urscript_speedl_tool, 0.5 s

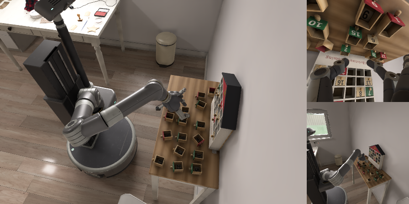R 176 931 614, 64 76 10, -13 -2 99, 51, tips 0 -38 176, 30 124 157, 0 36 178, -30 122 160. Base. Camera 1050, 0 81 58, 100 1 0

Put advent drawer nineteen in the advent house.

speedl(in_tool([0.168, -0.120, -0.073, -0.10, 0.01, -0.07]), a=5)
rq_move(168)
set_thumb([0.000, 0.000, 0.000])
set_index([0.000, 0.000, 0.000])
set_middle([0.000, 0.000, 0.000])
set_ring([0.000, 0.000, 0.000])
set_base([0.000, 0.000, 0.000])
